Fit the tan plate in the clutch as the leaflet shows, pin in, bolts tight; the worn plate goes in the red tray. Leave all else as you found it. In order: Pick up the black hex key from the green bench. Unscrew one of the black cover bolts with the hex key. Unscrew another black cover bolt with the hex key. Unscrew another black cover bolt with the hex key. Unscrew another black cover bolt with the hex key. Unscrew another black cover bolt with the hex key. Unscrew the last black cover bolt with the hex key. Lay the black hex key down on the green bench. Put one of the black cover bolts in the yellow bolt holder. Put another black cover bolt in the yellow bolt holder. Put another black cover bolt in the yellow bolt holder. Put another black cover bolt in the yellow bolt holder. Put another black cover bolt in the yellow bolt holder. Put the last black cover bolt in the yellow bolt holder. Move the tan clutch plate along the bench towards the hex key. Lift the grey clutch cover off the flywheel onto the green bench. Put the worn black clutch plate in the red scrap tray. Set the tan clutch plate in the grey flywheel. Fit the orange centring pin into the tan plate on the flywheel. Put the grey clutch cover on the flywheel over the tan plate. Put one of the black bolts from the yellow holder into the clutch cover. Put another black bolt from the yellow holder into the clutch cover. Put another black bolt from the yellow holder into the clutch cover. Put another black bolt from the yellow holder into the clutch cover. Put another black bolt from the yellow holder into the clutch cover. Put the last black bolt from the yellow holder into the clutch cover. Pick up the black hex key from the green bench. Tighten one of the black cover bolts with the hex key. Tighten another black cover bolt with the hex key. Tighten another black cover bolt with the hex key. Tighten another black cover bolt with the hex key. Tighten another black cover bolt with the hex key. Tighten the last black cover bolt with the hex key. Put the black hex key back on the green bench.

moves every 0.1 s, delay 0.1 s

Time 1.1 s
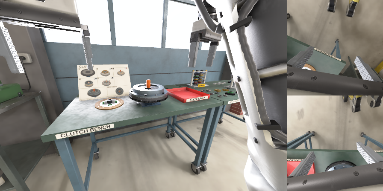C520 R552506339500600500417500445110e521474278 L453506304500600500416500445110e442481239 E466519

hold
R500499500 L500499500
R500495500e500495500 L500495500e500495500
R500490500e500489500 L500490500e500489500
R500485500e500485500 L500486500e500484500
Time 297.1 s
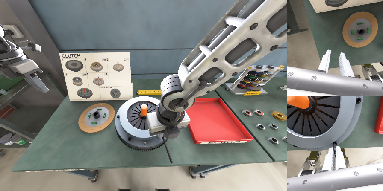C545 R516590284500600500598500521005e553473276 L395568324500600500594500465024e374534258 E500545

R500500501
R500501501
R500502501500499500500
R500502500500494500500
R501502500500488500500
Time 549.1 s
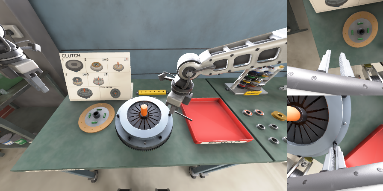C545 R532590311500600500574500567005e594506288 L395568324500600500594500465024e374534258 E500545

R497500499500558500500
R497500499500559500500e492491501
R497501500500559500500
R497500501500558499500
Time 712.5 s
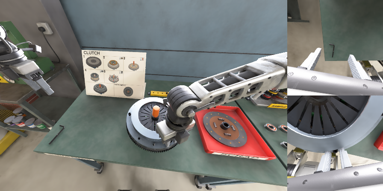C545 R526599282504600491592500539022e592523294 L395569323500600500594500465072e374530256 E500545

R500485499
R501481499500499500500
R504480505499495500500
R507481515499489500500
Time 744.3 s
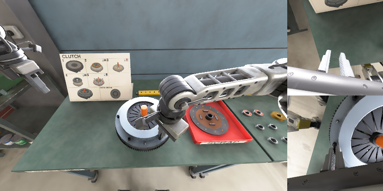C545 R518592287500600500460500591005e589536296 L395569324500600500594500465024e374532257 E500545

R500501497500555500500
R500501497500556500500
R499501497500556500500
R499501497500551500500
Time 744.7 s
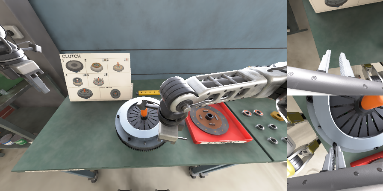C545 R518592285500600500541500591005e589538296 L395569324500600500594500465024e374532257 E500545

R499501498499532500500
hold
hold
R500501500500500500500
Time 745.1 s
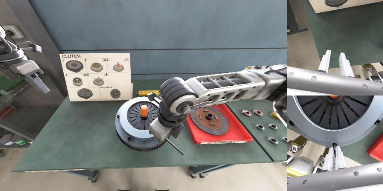C545 R517592285500600500573500569005e589539296 L395569324500600500594500465024e374532257 E500545

hold
R500501499500503500500
R499500499500519500500
R498499499499537500500
R498499499499545500500
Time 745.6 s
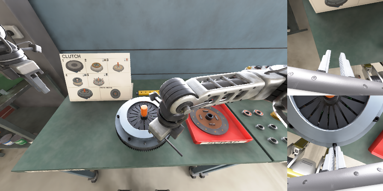C545 R517592285500600500585500552005e588540296 L395569324500600500594500465024e374532257 E500545

R497499499500546500500
R497499499500547500500e496501501
R497499500500547500500
R497500500500547500500
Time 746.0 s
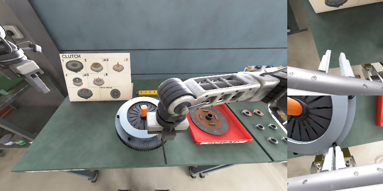C545 R516593284500600500599500485005e587542296 L395569324500600500594500465024e374532257 E500545

R498499500500543500500
R499495500499525500500
R500492500499502500500
R501494499500475500500
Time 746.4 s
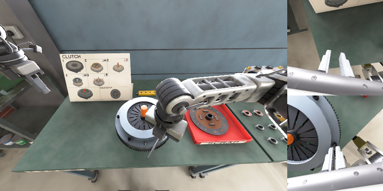C545 R515591285500600500581500441005e586542297 L395569324500600500594500465024e374532257 E500545

R502498499500453501500
R503500499500443500500e504492500
R503500500500442500500
R503500501500442500500
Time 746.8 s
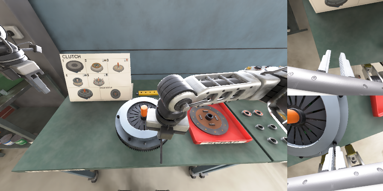C545 R516590284500600500600500495005e587540297 L395569324500600500594500465024e374532257 E500545

R503501502500442500500
R503501502500441500500
R502500503500441501500
R501500503500442501500
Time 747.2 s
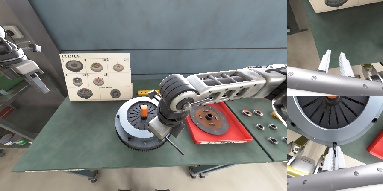C545 R518590285500600500558500581005e589538296 L395569324500600500594500465024e374532257 E500545

R501500503500442500500e501493500
R500500503500441500500
R499500503500441500500
R499500502500442500500
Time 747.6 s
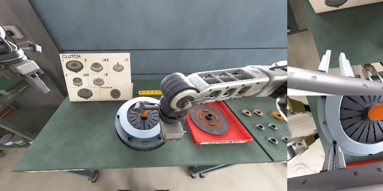C545 R518590286500600500474500597005e589537296 L395569324500600500594500465024e374532257 E500545

R498500502500442500500
R497501502500441500500
R497501502500441500500
R497500501500442500500e498494502
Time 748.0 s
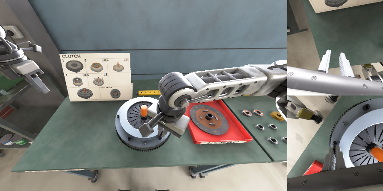C545 R517591287500600500409500541005e588536297 L395569324500600500594500465024e374532257 E500545

R497500500500442500500
R497500499500441500500
R498500499500441500500
R498500498500442500500
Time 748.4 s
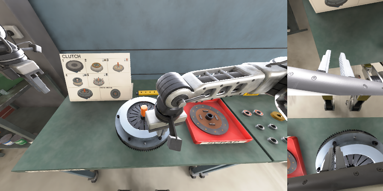C545 R516591287500600500410500456005e587535297 L395569324500600500594500465024e374532257 E500545

R498500497500442500500
R498500497500441500500
R499501497500445500500
R500501498500466500500e500495501
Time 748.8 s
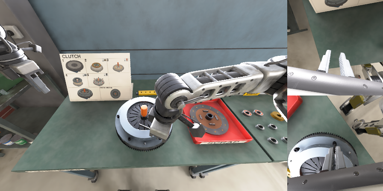C545 R515591286500600500467500406005e586534298 L395569324500600500594500465024e374532257 E500545

R500500500 Le500500500
hold
R500500500500500500500
hold
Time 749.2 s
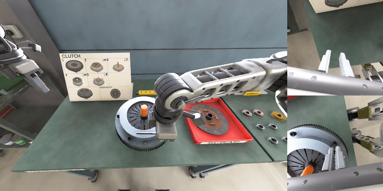C545 R515591286500600500496500400005e585532298 L395569324500600500594500465024e374532257 E500545

hold
R500501500500502500500
R500502500500504500500
R500503501500505501500
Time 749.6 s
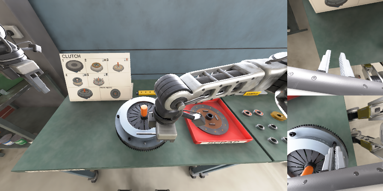C545 R515591286500600500495500400005e585532298 L395569324500600500594500465024e374532257 E500545

R500503500500505501500
R499502500500504500500
R499501500
hold
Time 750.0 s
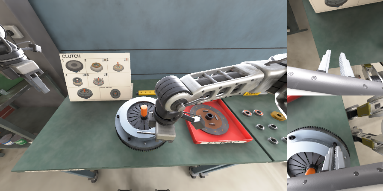C545 R515592286500600500488500401005e585533298 L395569324500600500594500465024e374532257 E500545

hold
R500501501500524501500
R501500502500548501500
R501500502500557500500
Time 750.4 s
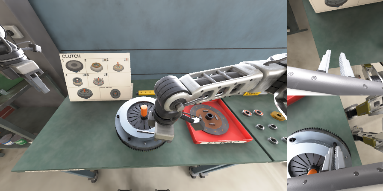C545 R515592286500600501464500407005e586534298 L395569324500600500594500465024e374532257 E500545

R502500502499558500500
R502500502500558500500
R502500501500558500500
R503500500500559500500
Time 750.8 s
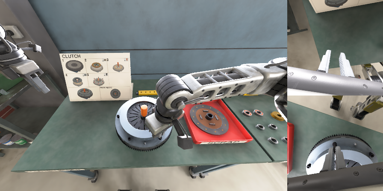C545 R516592287500600500405500467005e587536297 L395569324500600500594500465024e374532257 E500545

R503500500500559500500
R503500499500558500500
R502500499500558500500
R502500498500558500500
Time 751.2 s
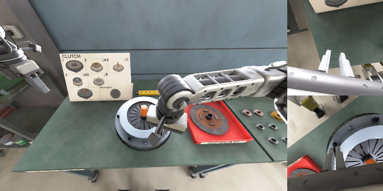C545 R517592287500600500415500552005e588538296 L395569324500600500594500465024e374532257 E500545

R501500498500558500500
R501500497500558500500
R500500497500558500500
R500500497500559500500e500501500
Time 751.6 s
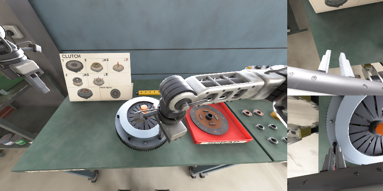C545 R518592286500600500486500599005e589540296 L395569324500600500594500465024e374532257 E500545

R499500497500559500500
R498500497500558500500
R498500498500558500500
R498500498500558500500
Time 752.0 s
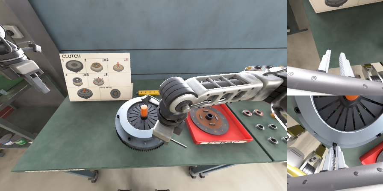C545 R517592285501600500568500574005e588542296 L395569324500600500594500465024e374532257 E500545

R497500499500558500500
R497500499500558500500
R497500500500559500500
R497500501500558500500
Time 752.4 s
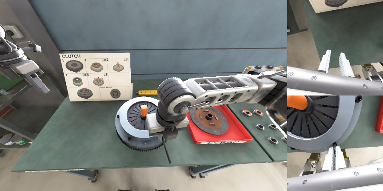C545 R516592284500600500600500495005e587545296 L395569324500600500594500465024e374532257 E500545

R497500501500554500500
R498496501500532500500
R500492500500505501500
R501494499500475501500
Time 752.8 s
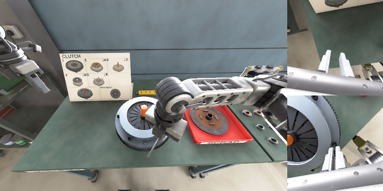C545 R515591285500600500579500439005e586546296 L395569324500600500594500465024e374532257 E500545

R502498499500452500500
R503500499500443500500e503491500
R503500500500442500500
R503500501500442500500
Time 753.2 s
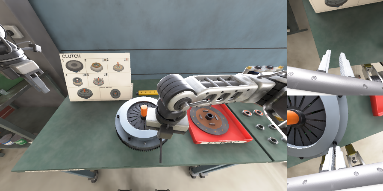C545 R516590284500600500600500504005e587543296 L395569324500600500594500465024e374532257 E500545

R503501501500442500500
R502501502500442500500
R502500502500441500500
R502500502500441500500
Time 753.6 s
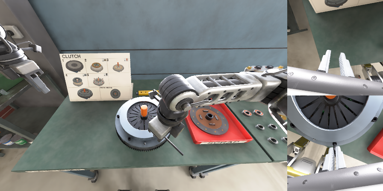C545 R517591285501600500560500580005e588541296 L395569324500600500594500465024e374532257 E500545

R501500502500442501500
R500500503500442501500e502495499
R499500503500441500500
R499501503500441500500
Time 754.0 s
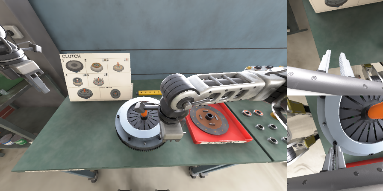C545 R518591286500600500477500597005e589540296 L395569324500600500594500465024e374532257 E500545

R498501503500442500500
R498500502500442500500
R498500501500441500500
R497500501500441500500
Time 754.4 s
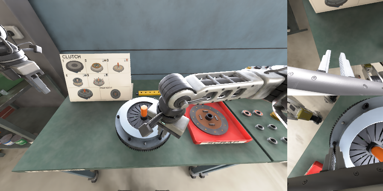C545 R517591287500600500415500553005e588539296 L395569324500600500594500465024e374532257 E500545

R497500500500442500500e497494502
R497500499500442500500 Le501503501
R497500499500441500500
R498500499500441500500
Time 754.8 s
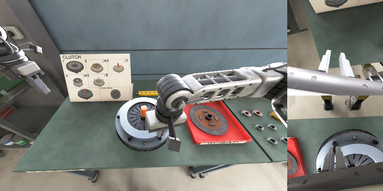C545 R516591287500600500409500458005e587537297 L395569324500600500594500465024e374532257 E500545

R498500499500442501500e499493501
R499501497500442501500
R499500497500445500500
R499500498500466500500
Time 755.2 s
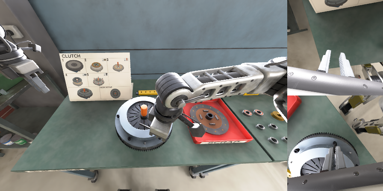C545 R515591287499600500464500407005e586535297 L395568324500600500594500465024e374532257 E500545

R500500499500488500500
hold
hold
R500500501
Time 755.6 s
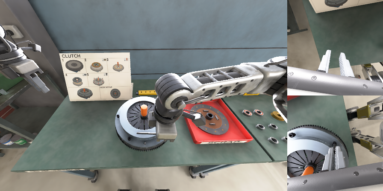C545 R515591286500600500495500400005e586535298 L395568324500600500594500465024e374532257 E500545

R500501501501503500500
R500503501501505500500
R500503500500505500500
R500503501500509500500
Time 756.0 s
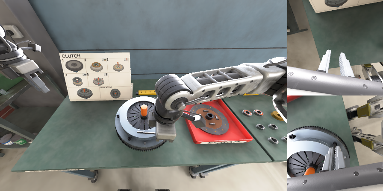C545 R515591286500600500490500401005e586535298 L395568324500600500594500465024e374532257 E500545

R500502502500528500500
R501501502500547500500
R501501503500556500500
R502501502500558500500
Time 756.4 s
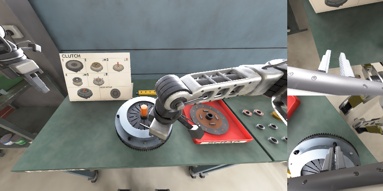C545 R515592287500600500434500425005e586537297 L395568324500600500594500465024e374532257 E500545

R502500502500558500500
R502500501500558500500
R503500501500558500500
R503500500500558500500
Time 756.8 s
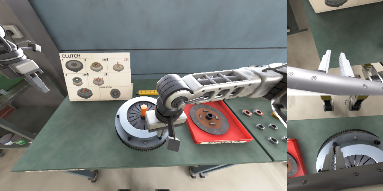C545 R516592287500600500400500502005e588539296 L395568324500600500594500465024e374532257 E500545

R503500499500558500500
R502500499500558500500
R502500498500558499500
R501500498500558499500
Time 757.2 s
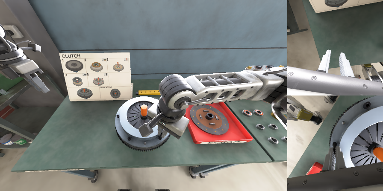C545 R517592287500600500430500571005e589541296 L395568324500600500594500465024e374532257 E500545

R501500498500558500500e501501499
R500500497500558500500
R500500497500558500500
R499500497500558500500
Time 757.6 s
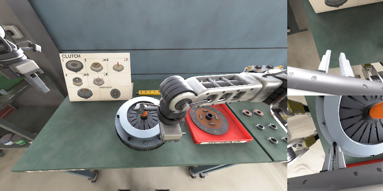C545 R518592286500600500521500598005e589543295 L395568324500600500594500465024e374532257 E500545

R498500498500558500500
R498500498500558500500
R497500499500559500500
R497500499500559500500
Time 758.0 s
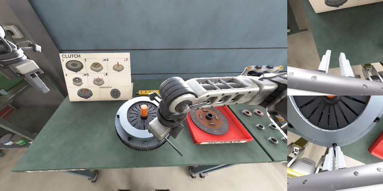C545 R517592285500600500589500546005e588546295 L395568324500600500594500465024e374532257 E500545

R497500500500558500500
R497500500500558500500
R497500501500558500500
R497500501500554500500
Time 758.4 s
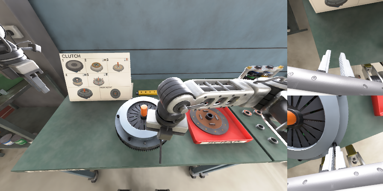C545 R516592285500600500592500461005e586549295 L395568324500600500594500465024e374532257 E500545

R498498501500533500500
R499496501500510500500e499492502
R500494500500499500500e501489502
R500495500501489500500e502485503
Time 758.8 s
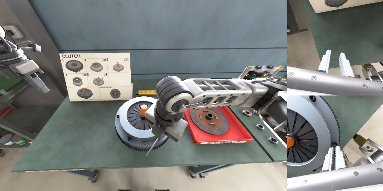C545 R515591285500600500578500437005e586548296 L395569324500600500594500465024e374532257 E500545

R502498499500467500500e504486502
R503499499500449500500
R503500499500442500500
R503500500500442500500
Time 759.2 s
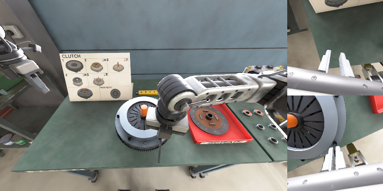C545 R516590285500600500600500498005e587543296 L395569324500600500594500465024e374532257 E500545

R503500501500442500500
R502500501500441500500
R502501501500441500500
R502501502500442500500
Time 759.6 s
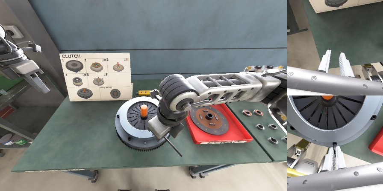C545 R517591285500600500565500576005e588542296 L395569324500600500594500465024e374532257 E500545

R501500503500442500500e503493500
R501500503500442500500
R500500503500441500500
R499500503500441500500
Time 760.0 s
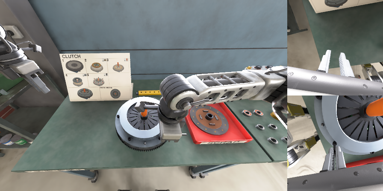C545 R518591286500600500482500598005e589540296 L395569324500600500594500465024e374532257 E500545

R499500503500442500500
R498500502500442500500
R498500501500441500500
R497501501500441500500e497494502
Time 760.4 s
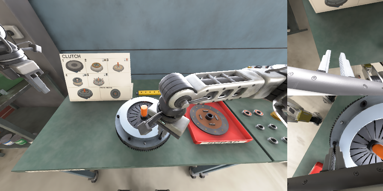C545 R517591287500600500413500549005e588539296 L395569324500600500594500465024e374532257 E500545

R497501501500442500500
R497500500500442500500
R498500499500441500500
R498500499500441500500
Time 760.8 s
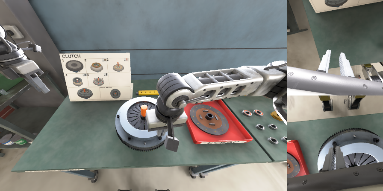C545 R516591287500600500407500463005e587537297 L395569324500600500594500465024e374532257 E500545

R497500499500442500500
R498500498500442500500
R499500497500441500500
R499500498500450500500e498495501
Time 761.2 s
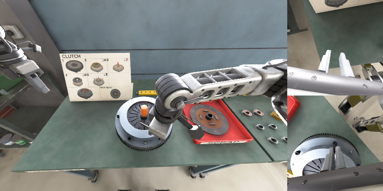C545 R515591286500600500470500405005e586536298 L395569324500600500594500465024e374532257 E500545

R499500499500473500500
hold
hold
hold
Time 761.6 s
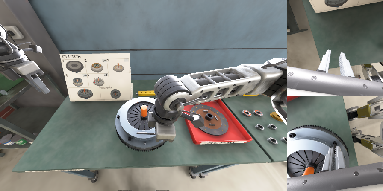C545 R515592286500600500493500400005e586536298 L395569324500600500594500465024e374532257 E500545

R501501500500501500500
R501502500500503500500
R500503500500504500500
R500503500500505500500
R500502500500514500500
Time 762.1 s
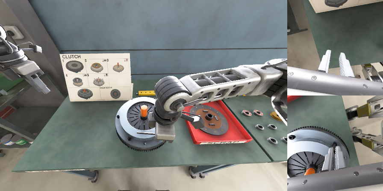C545 R515593286500600500489500401005e586536298 L395569324500600500594500465024e374532257 E500545

R501501501500534500500
R501501502500551500500
R502501502500557500500
R502501502500558500500
